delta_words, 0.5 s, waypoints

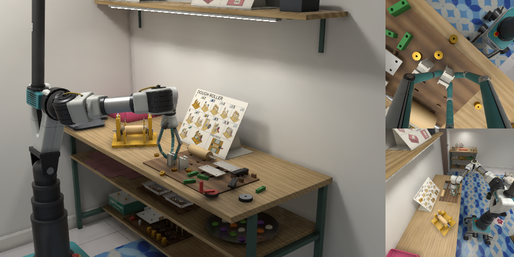R -112 806 2178, 0 100 0, -74 0 67, 27, tips 0 -27 201, 13 9 199, -14 8 199. Base. Camera 1663, 0 29 96, 100 1 0

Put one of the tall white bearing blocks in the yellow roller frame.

R left 2 up 47 away 3 tipaway 0 close 15t500508498i500494499m500494499 B500500500
